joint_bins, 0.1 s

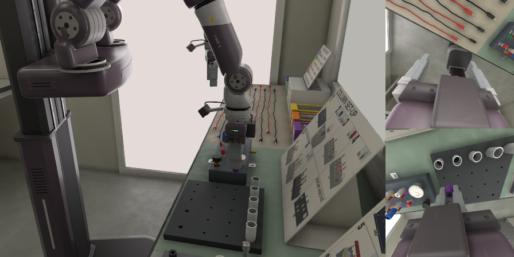R joints 16 36 48 71 -2 24 2, 448 -301 893, 1 -1 -100, -28 -96 1, 18. L joints 5 33 21 101 0 26 -4, 444 219 983, 0 0 -100, 0 -100 0, 94. Torso joints 812. Base. Camera 294 -1039 1297, 5 92 -38, 100 -6 -1

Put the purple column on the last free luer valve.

117 127 127 129 128 130 140 41 128 128 128 128 128 128 128 255 128 128 128 128
